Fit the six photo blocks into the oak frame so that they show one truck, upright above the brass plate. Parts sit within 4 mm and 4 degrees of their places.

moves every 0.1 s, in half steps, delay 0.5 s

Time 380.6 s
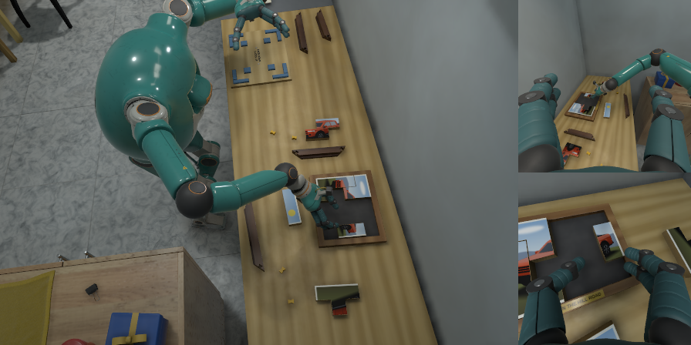C561 R540786366564571469472484405056t500463645i512536646m488536646e446711347 L488690463528514405404506473126t500575645i512426647m488426647e483733572

R447504530498552502500e545516537
R449508530498550500500e541518536
R453514527498546500500
R460518521500542500500
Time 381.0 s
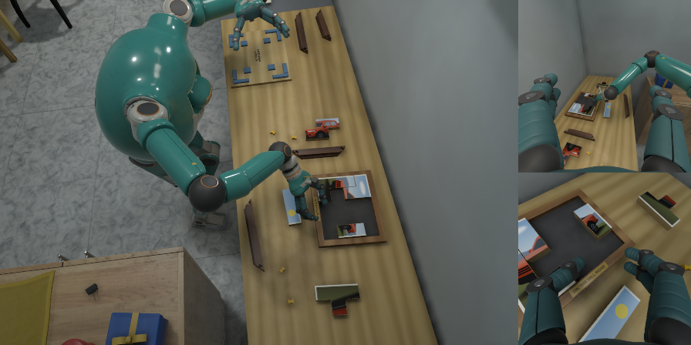C561 R530786371551570450442485420056t500463645i512536646m488536646e454712352 L488690463528514405404506473126t500575645i512426647m488426647e483733572

R469522517500532500500
R478520513500522500500e517508521
R487516507500512500500e514496517
R495510503500506500500e508494510
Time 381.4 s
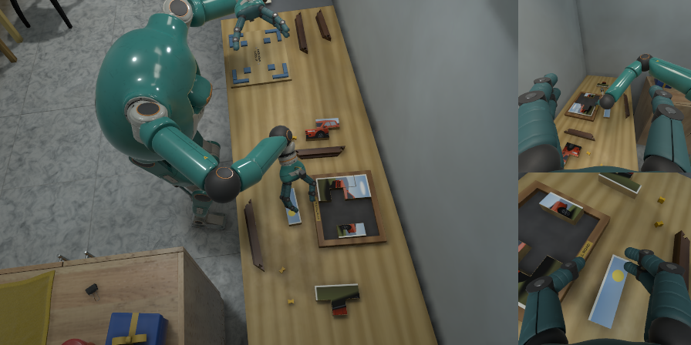C561 R516787378526569433414485451056t500463645i512536646m488536646e463716359 L488690463528514405404506473126t500575645i512426647m488426647e483733572

R498508500e503498503
hold
hold
hold
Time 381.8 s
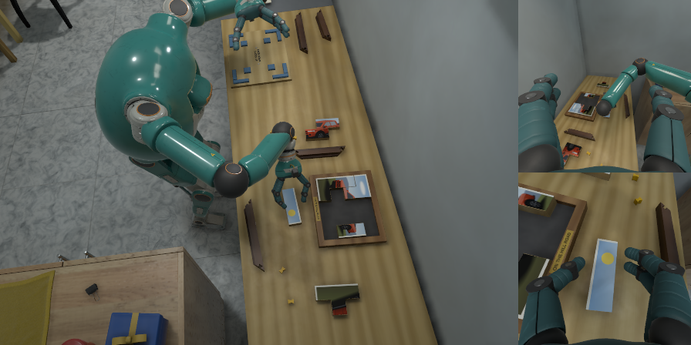C561 R510791381512569429406485470056t500463645i512536646m488536646e467720364 L488690463528514405404506473126t500575645i512426647m488426647e483733572

hold
R498514500
R498528500
R498532500
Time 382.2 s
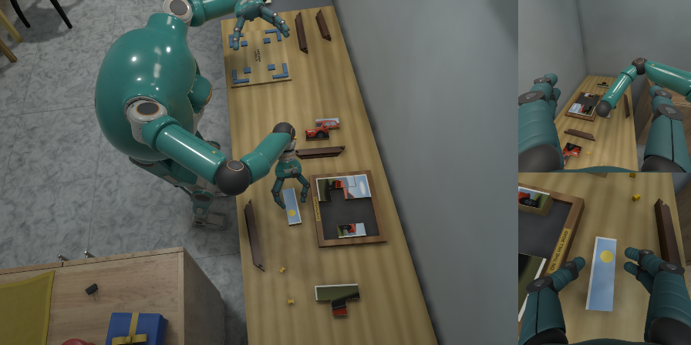C561 R509792381510569429405485472056t500463645i512536646m488536646e469719366 L488690463528514405404506473126t500575645i512426647m488426647e483733572

R500528500t500504500i500496500m500496500
R500524500t500505500
R500516500t500503500i500497500m500497500
Rt500506499i500495500m500496500
Rt500500501i500499500m500500501
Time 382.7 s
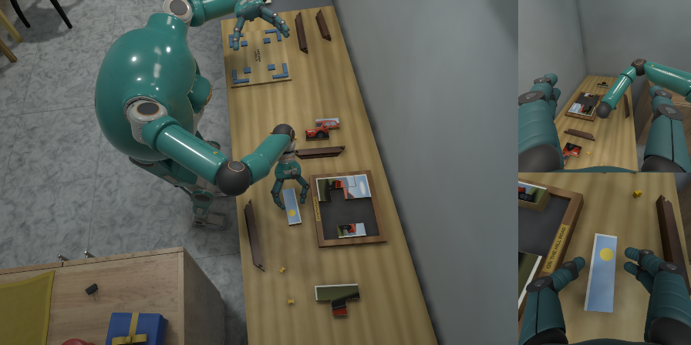C561 R509796382510569429405485472056t500463645i512536646m488536646e469721366 L488690463528514405404506473126t500575645i512426647m488426647e483733572

Rt500503500i500497500m500497500
Rt500504500i500495500m500495500
Rt500505500
Rt500501500i500499500m500499500
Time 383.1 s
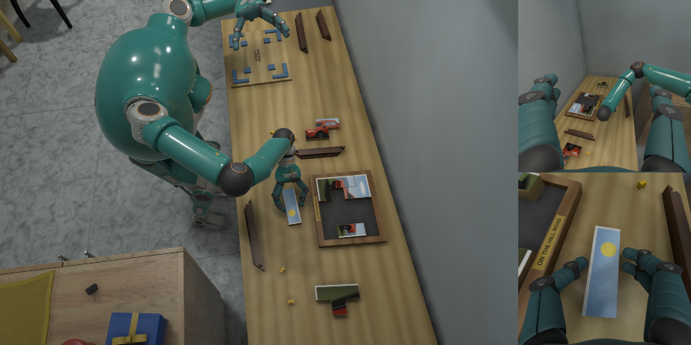C561 R509800382510569429405485472050t500466645i512533646m488533646e470724367 L488690463528514405404506473126t500575645i512426647m488426647e483733572

Rt500507498i500496499m500495499
Rt500515495i500490497m500488497
Rt500521493i500485496m500483495
Rt500517494i500489497
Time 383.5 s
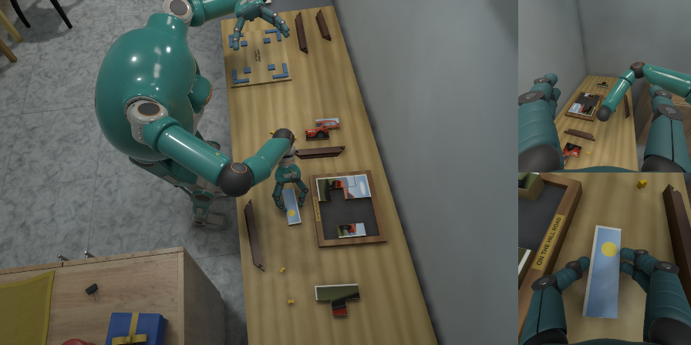C561 R509801382510569429405485472043t500470645i512529646m488530646e470724367 L488690463528514405404506473126t500575645i512426647m488426647e483733572

Rt500515496i500494499m500482496
Rt500510498i500500501m500484497
Rt500507499i500504502m500486498
R500498500t500502499i500507502m500489498
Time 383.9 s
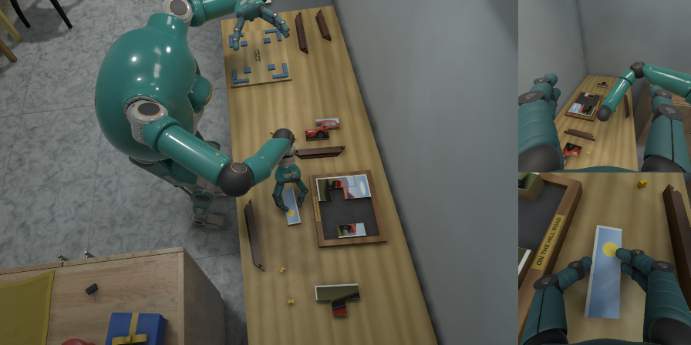C561 R509801382510569429405485472033t500475644i512521645m488529646e470724367 L488690463528514405404506473126t500575645i512426647m488426647e483733572

R500488500t500501500i500508502m500491499
R500472500t500501500m500492499
R500450500t500501500i500505501m500494499
R500436502
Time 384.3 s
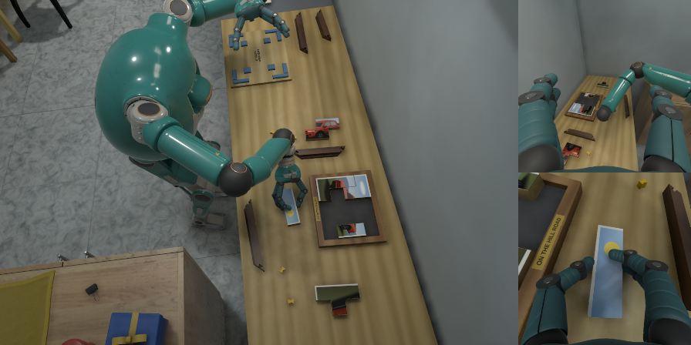C561 R509801382510569429405485472029t500477645i512514643m488531647e469724367 L488690463528514405404506473126t500575645i512426647m488426647e483733572

R500434500t500501500m500495499e495450497
R500444500t500503499m500493498e496448501
R502468500t500505499i500499500m500492498e498468502
Ri500498500
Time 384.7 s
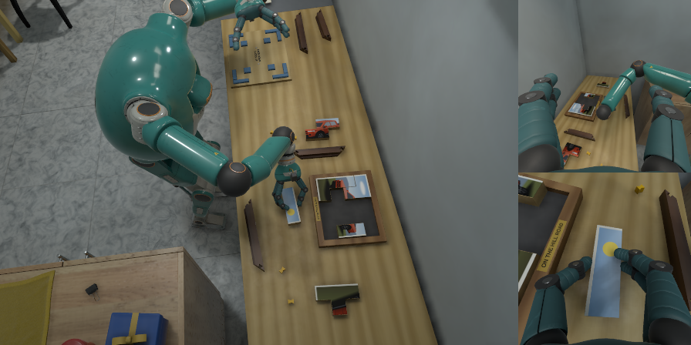C561 R509796381510569429405485472035t500473646i512522646m488530647e469722366 L488690463528514405404506473126t500575645i512426647m488426647e483733572

R500502500t500507498
R500498500
Rt500505499m500494499 B500499500
Rt500504499i500501500 B503496504
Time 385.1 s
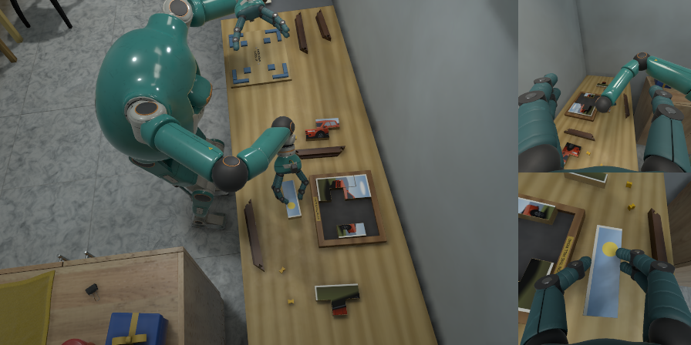C561 R509783382510569429405486472037t500472646i512524646m488529647e468713365 L488690463528514405404506473126t500575645i512426647m488426647e483733572

B507489510
Rm500494499 B511482517
B515475522
Rm500493499 B519471527
